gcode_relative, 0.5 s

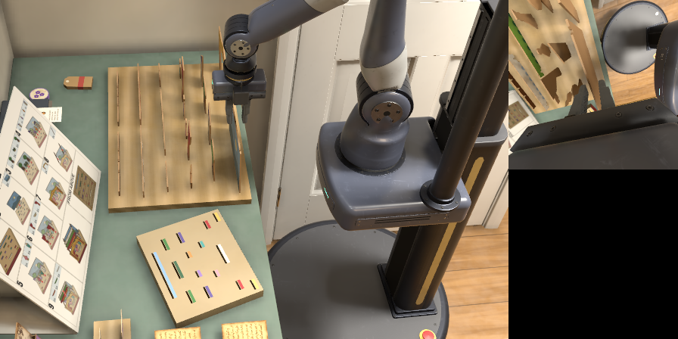R 367 -52 160, 0 0 -100, -100 1 0, 23. Base. Camera 561 1105 1283, -14 -66 -74, -99 14 6

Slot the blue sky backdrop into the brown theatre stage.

G91 G1 X-0.2 Y-0.3 Z-24.6 A0.2 B-0.5 C0.0 S22.6
